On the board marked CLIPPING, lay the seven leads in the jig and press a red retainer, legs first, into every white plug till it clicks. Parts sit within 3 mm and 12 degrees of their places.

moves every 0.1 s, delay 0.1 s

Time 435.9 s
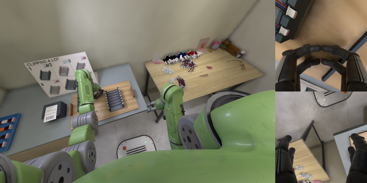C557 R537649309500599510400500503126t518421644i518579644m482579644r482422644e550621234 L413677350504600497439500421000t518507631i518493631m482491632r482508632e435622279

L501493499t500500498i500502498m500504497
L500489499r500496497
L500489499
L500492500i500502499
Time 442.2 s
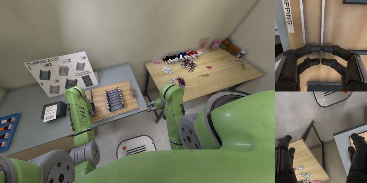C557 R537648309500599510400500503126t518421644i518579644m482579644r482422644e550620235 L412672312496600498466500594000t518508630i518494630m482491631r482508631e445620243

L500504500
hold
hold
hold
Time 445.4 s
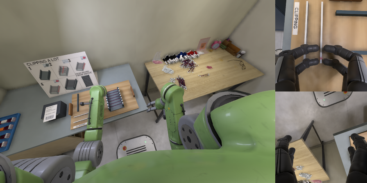C557 R537648309500599510400499503126t518421644i518579644m482579644r482422644e550620235 L413672313455588484467500594008t518512631i518488631m482488631r482512631e449621246

Li500505500m500505500r500495500
L500498500t500496500i500505500m500505500r500495500
L501492501t500499498i500503498m500503498r500497498
L503485502t500498497i500505496m500506496r500494496
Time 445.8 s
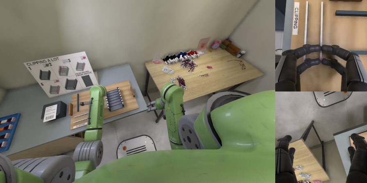C557 R537648309500599510400499503126t518421644i518579644m482579644r482422644e550620235 L413672313455588484467500594000t518506631i518493631m482492632r482509632e449621246

L512479509t500500498i500502497m500504496r500497497
L521477518
L530480527500500501500
L536485533499502502500i500502499m500503498
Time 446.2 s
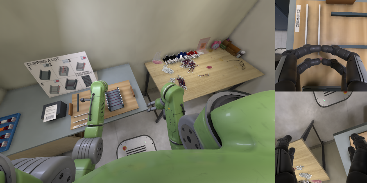C557 R537648309500599510400500503126t518421644i518579644m482579644r482422644e550620235 L418664317454588484467499594000t518507630i518493630m482492631r482509631e450617251

L539490535499504504500
L540492535499505505500
L541495534499505506500
L541497534499505506500
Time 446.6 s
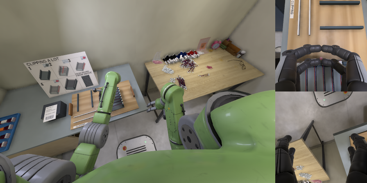C557 R537648309500599510400500503126t518421644i518579644m482579644r482422644e550620235 L434659332449584485471500596000t518507630i518493630m482492631r482509631e455611265

L541499534499505506500
L541499534499505506500
L539500532500505504500
L533503528500504502500
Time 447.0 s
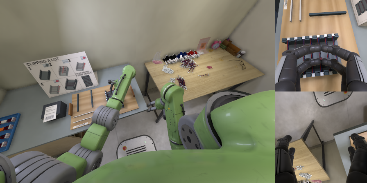C557 R537648309500599510400500503126t518421644i518579644m482579644r482422644e550620235 L451658347439578486478500597000t518507630i518493630m482491631r482509631e466606283

L519510518
L506515507
L497513500
L495507498
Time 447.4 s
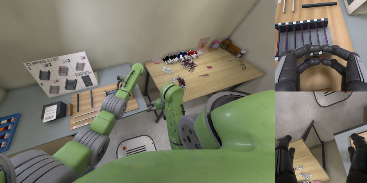C557 R537648309500599510400499503126t518421644i518579644m482579644r482422644e549620234 L460662356437576487481501598000t518507630i518493630m482492631r482509631e473603292

L496503498501500500500
hold
hold
hold
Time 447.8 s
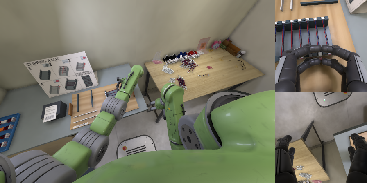C557 R537648309500599510400499503126t518421644i518579644m482579644r482422644e550620234 L460664356437576488481500598000t518507630i518493630m482492631r482509631e473605292

hold
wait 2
L498499498
hold
hold
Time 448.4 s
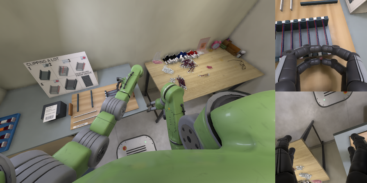C557 R537648309500599510400499503126t518421644i518579644m482579644r482422644e550620234 L459664356437576488481500598000t518507630i518493630m482492631r482509631e472605292

hold
L499500499500501500500
L498500499500503500500
L497500498
L497499498
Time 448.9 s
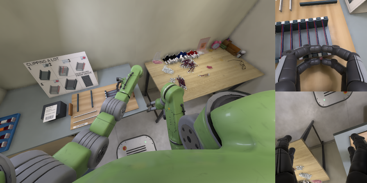C557 R537648309500599510400499503126t518421644i518579644m482579644r482422644e550620234 L459664356436576489483500598000t518507630i518493630m482492631r482509631e472606291

L498499498
hold
L499500498
hold
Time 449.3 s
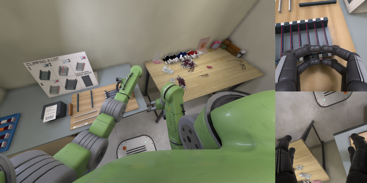C557 R537648309500599510400499503126t518421644i518579644m482579644r482422644e549620234 L458664355436576489483500599000t518507630i518493630m482491631r482509631e471606290

L499499497
hold
hold
L498500499
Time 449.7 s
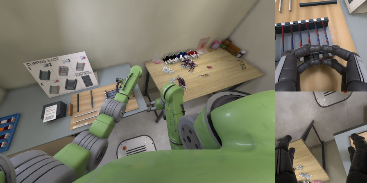C557 R537648309500599510400499503126t518421644i518579644m482579644r482422644e550620234 L458664355436576489483500599000t518507630i518493630m482492631r482509631e471607290

hold
hold
hold
L497500499502495496500
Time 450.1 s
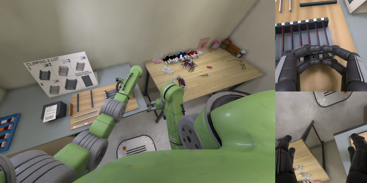C557 R537648309500599510400499503126t518421644i518579644m482579644r482422644e549620234 L458664355436576489483500599000t518507630i518493630m482491631r482509631e471607290

L496500499503492492500
L497500498502494493500
hold
hold
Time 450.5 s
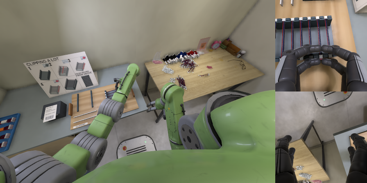C557 R537648309500599510400499503126t518421644i518579644m482579644r482422644e550620234 L458664355444582486475499597000t518507630i518493630m482492630r482509631e469607290

hold
L498500499501495496500
L497500499503491492500
L498500499502494494500
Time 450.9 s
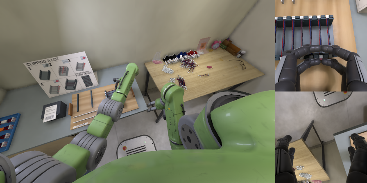C557 R537648309500599510400499503126t518421644i518579644m482579644r482422644e549620234 L457664355448584485470499595000t518507630i518493630m482491630r482509631e468607290

L498499499501498498500
hold
hold
hold
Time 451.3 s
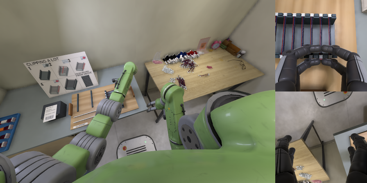C557 R537648309500599510400499503126t518421644i518579644m482579644r482422644e549620234 L458664354452586484467499594000t518507630i518493630m482491630r482509631e467607290

L499500499i500501500r500497499
Lt500502500i500498500m500500499r500500499
Lt500505501i500495501m500497500r500503500
Lt500505501i500495501r500504500
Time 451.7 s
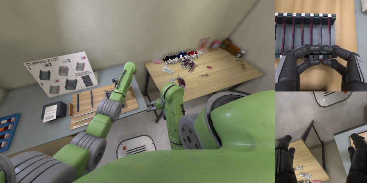C557 R537648309500599510400499503126t518421644i518579644m482579644r482422644e550620234 L458665355452586484467499594000t518508630i518492630m482491630r482509630e467607290

L500498499m500496501
L501496500i500498500
L502494500
L502492500
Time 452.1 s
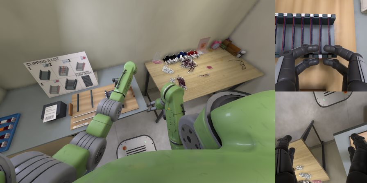C557 R537648309500599510400499503126t518421644i518579644m482579644r482422644e550620234 L458664355451586484467499594008t518512631i518488631m482488631r482512631e467607290

L501490499502496499500
L499490498506491498500m500501500
L495492495509485497500
L490494492512480496500
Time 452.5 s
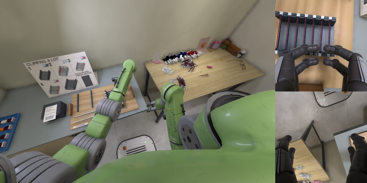C557 R537648309500599510400499503126t518421644i518579644m482579644r482422644e549620234 L458660355455588485458494591008t518512631i518488631m482487631r482512631e466606290

L486496490513477496500
L485497489513476496500
L484498489512476496500e486510485
L483499488511475495500e485507484
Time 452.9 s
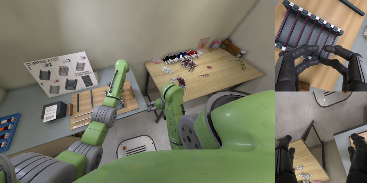C557 R537648309500599510400499503126t518421644i518579644m482579644r482422644e550620234 L453659351465593489430481568008t518512631i518488631m482488631r482512631e461611284

L483500487510475495500e485506484
R498500500 L482500487509475495500e486506484
R492500503500499500500 L482500487509474494500
R484501507499497500500 L483500487508474494500
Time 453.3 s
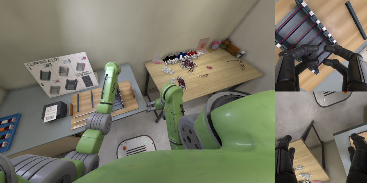C557 R536649309500599510400499502126t518421644i518579644m482579644r482422644e550621235 L446660346476597493408479534008t518512631i518488631m482488631r482512631e455615276

R472502513499494499500 L483499488507474494500
R462503518499491499500 L483499488507474493500
R456503521499490500500 L482500488506474493500
R451503523498491500500 L482500487505474493500
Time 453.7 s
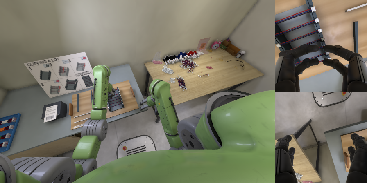C557 R523651316500600508400501492126t518421644i518579644m482579644r482422644e551621245 L439660341488599497401487493008t518512631i518488631m482488631r482512631e449620270

R449504524498491500500 L482499487504474493500
R449504524499490501500 L483497487504474493500
R449503525499490501500 L483497487503473492500
R449503525499490501500 L483497487502473491500
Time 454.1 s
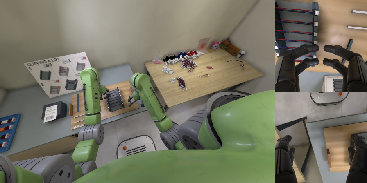C557 R501653326501600504402502478126t518421644i518579644m482579644r482422644e543621263 L432659335499600502411500455008t518512631i518488631m482488631r482512631e445624264

R450504525499490501500 L483496488501474492500
R449504525499491501500 L483496488500474492500
R449503525499491501500 L483496488499474491500
R450503524499491502500 L484496488499474490500
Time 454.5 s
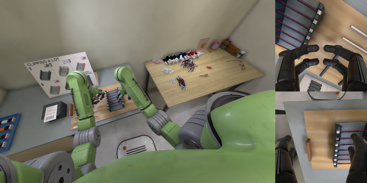C557 R479655337502600501406502465126t518421644i518579644m482579644r482422644e528620279 L425658330511599505437511423008t518512631i518488631m482488631r482512631e442625260

R450503525500493502500 L485496488499474490500
R451503524501495502500 L486497489498475491500
R455503523 L487497490496475491500
R461504520 L489496491496475490500
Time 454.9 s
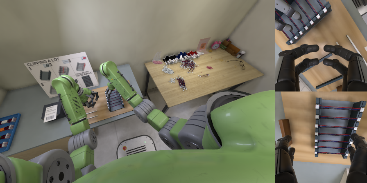C557 R458657347501600499410501456126t518421644i518579644m482579644r482422644e511617293 L419656326522597510473516405008t518512631i518488631m482488631r482512631e439624256

R472506514 L490496492495475489500
R484508508 L492497492494475489500
R495506504 L493498493494476489500
R500502501 L494498494494477490500
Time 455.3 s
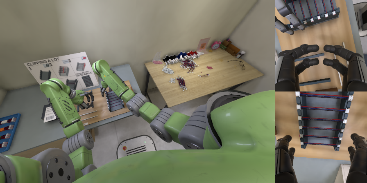C557 R447660352501600500410501456126t518421644i518579644m482579644r482422644e502613300 L415655322534593513512509401008t518512631i518488631m482488631r482512631e436621254

L496498496495482492500
L497498497497489495500
R502499500500500500500 L499499498498495498500
hold
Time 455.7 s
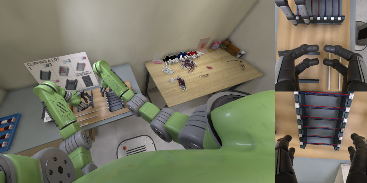C557 R446661352500600500410500456126t518421644i518579644m482579644r482422644e501614300 L413654321541590516535501406008t518512631i518488631m482488631r482512631e434620253

hold
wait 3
L502499499
L503498500
hold
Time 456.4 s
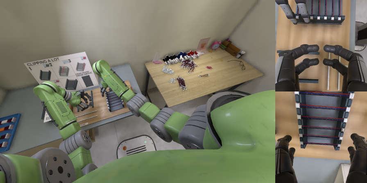C557 R447661352500600500410500456126t518421644i518579644m482579644r482422644e501614300 L413655321541590515536500407008t518512631i518488631m482488631r482512631e434619253

hold
hold
R501503499
R500507500
R500508500
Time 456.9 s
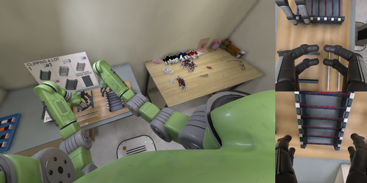C557 R447661353500600500410500456126t518421644i518579644m482579644r482422644e501614300 L413654321541590515536500407008t518512631i518488631m482488631r482512631e434619253

R501508500
R502506499
R502503499
hold
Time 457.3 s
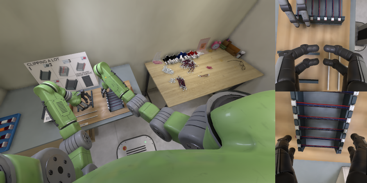C557 R446665353500600500410500456126t518421644i518579644m482579644r482422644e502615300 L413654321541590515536500407008t518512631i518488631m482488631r482512631e434619253

hold
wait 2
R502500500t501503501i500498501m500498501r500504502
R502500501t501509502i500492503m500492503r500510502
Rt500512502i500489503m500489503r500513502
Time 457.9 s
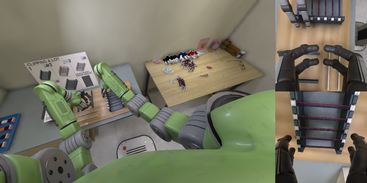C557 R446665353500600500410500456126t518422644i518578644m482578644r482422645e502616300 L413654321541590515536500407008t518512631i518488631m482488631r482512631e434619253

Rt500509501i500490502m500490502r500511501
R502499499500499500500r500505500
Rt500496500i500501500m500495500r500499500
Rt500498501i500496501m500497501r500504501
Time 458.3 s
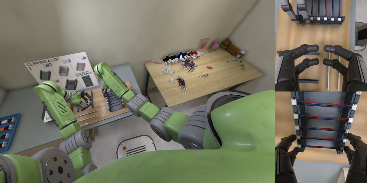C557 R447665353500600500410500456120t518433646i518569646m482568647r482433646e502616300 L413654321541590515536500407008t518512631i518488631m482488631r482512631e434619253

Rt500507503i500484504m500486503r500516503
Rt500519504i500470504m500472504r500531503
Rt500525503i500460502m500461502r500541501
Rt500523503i500460502r500541502
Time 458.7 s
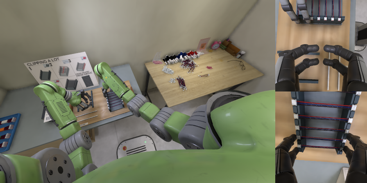C557 R447665353500600500410500456117t518434648i518567647m482565647r482434646e502616300 L413654321541590515536500407008t518512631i518488631m482488631r482512631e434619253

hold
Ri500460502m500462501r500542501
hold
Rt500515502i500470503m500472502r500532503
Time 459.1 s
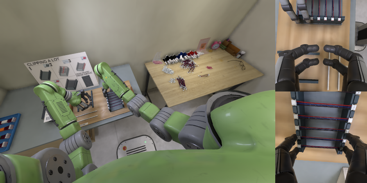C557 R447665353500600500410500456114t519436649i518566647m482564648r482434646e502615300 L413654321541590515536500407008t518512631i518488631m482488631r482512631e434619253

Rt500505501i500490502m500491502r500511502
Rt500499500i500501500m500501500r500499500
Rt500499500i500501500m500501500r500499500
Rt500498500i500501500m500501500r500498500
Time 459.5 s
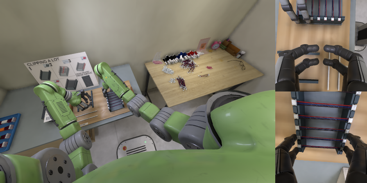C557 R447665353500600500410500456118t519434648i518568647m482566647r482433646e502615300 L413654321541590515536500407008t518512631i518488631m482488631r482512631e434619253

Ri500501501m500501501r500498501
Rt500495500i500505500m500505501r500494500
R501499499t500490497i500510497m500511497r500490498
Rt500490496i500507497
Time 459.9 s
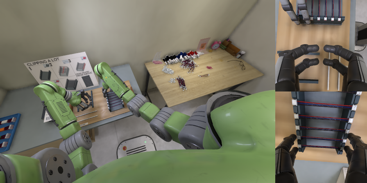C557 R447665353500600500410500455126t519430648i518573647m482571648r482427646e502616300 L413654321541590515536500407008t518512631i518488631m482488631r482512631e434619253

hold
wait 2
Ri500501500
hold
hold
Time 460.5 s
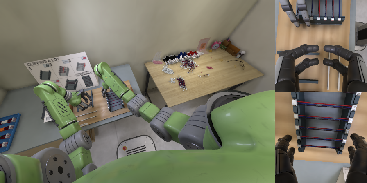C557 R447665353500600500411500455126t519421644i518579644m482579644r482421644e502615300 L413654321541590515536500407008t518512631i518488631m482488631r482512631e434619253

R501492499500501500500
R503485499
R511480496500502501500
R522480492500503500500
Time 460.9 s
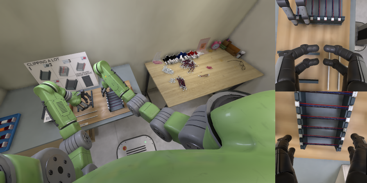C557 R448661353500600500410500456126t519421644i518579644m482579644r482421644e502615300 L413654321541590515536500407008t518512631i518488631m482488631r482512631e434619253

R534482489500503500500
R543486486
R547489485499502499500
R547489485499503499500
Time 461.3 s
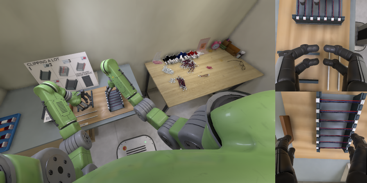C557 R462654348499600501408499460126t519421644i518579644m482579644r482421644e511617295 L413654321541590515536500407008t518512631i518488631m482488631r482512631e434619253

R542490487499503499500
R536492489499503499500
R527494491
R519496494499501499500
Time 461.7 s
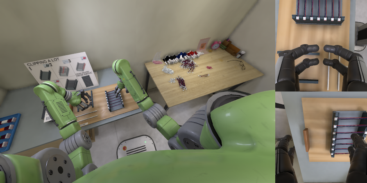C557 R479650343499600501407499464126t519421644i518579644m482579644r482421644e523617287 L413654321541590515536500407008t518512631i518488631m482488631r482512631e433619254

R511498496
R504499498
hold
hold
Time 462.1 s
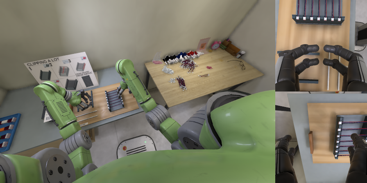C557 R483649342500600500407500465126t519421644i518579644m482579644r482421644e526615285 L413654322541590515536500407008t518512631i518488631m482488631r482512631e433619254

L501497499t500503500i500497500m500497500r500502500
L501495499t500508500i500492500m500491500r500508500
L501494499t500512501i500488500m500488500r500512500
L501494499
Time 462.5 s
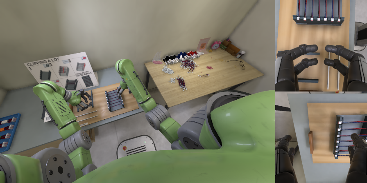C557 R483649342500600500407500464126t519421644i518579644m482579644r482421644e526615285 L413653321540590515536500407018t518518631i518483631m482483631r482517631e434619254

Lt500505500
L501498499t500501499r500502500
hold
hold
R501499499
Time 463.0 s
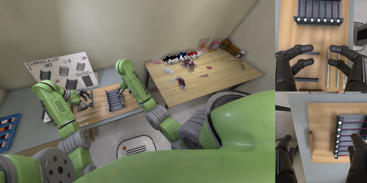C557 R483649342500600500407500464126t519421644i518579644m482579644r482421644e526615285 L413652321541590515536500407033t518524631i518475631m482476631r482524631e434617253

R501495499e500494500 L501495499e500494500
R501487499e500486500 L501487499e500487500
R501479499e499480501 L500479499e499480500
R501475499e499476501 L500474499e499476501
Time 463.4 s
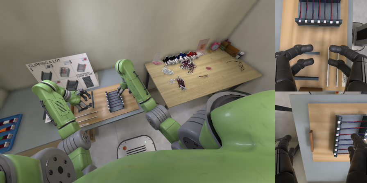C557 R483649342500600500407500464126t519421644i518579644m482579644r482421644e526616284 L413652321541590515536500407033t518524631i518475631m482476631r482524631e434618253

R501472500e499473501 L501471499e499473501
R501473499e499474501 L501473499e500474501
R501475499e499476501 L501475499e500476501
R501480499e500479500 L501479499e500480500
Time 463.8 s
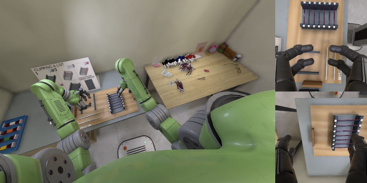C557 R482648342500600500407500465126t519421644i518579644m482579644r482421644e526615285 L413651321541590515536500407033t518524631i518475631m482476631r482524631e434617253

R501487499e500485500 L501486499e500486500
R501494499e499494501
Re500499501 Le500499500
hold
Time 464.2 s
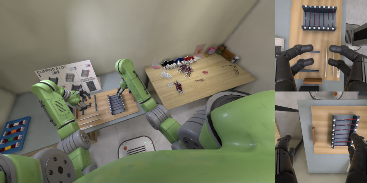C557 R483649342500600500407500464126t519421644i518579644m482579644r482421644e526614285 L413651321541590515536500407033t518524631i518475631m482476631r482524631e434616253

hold
hold
hold
hold
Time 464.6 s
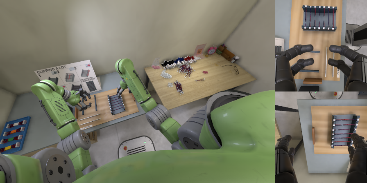C557 R483649342500600500407500464126t519421644i518579644m482579644r482421644e526614285 L413651321541590515536500407033t518524631i518475631m482476631r482524631e434616253

hold
hold
hold
hold
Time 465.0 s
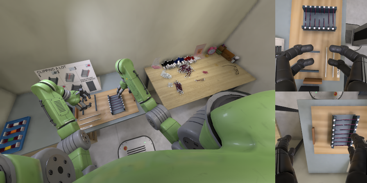C557 R483649342500600500407500464126t519421644i518579644m482579644r482421644e526614285 L413651321541590515536500407033t518524631i518475631m482476631r482524631e434616253

done
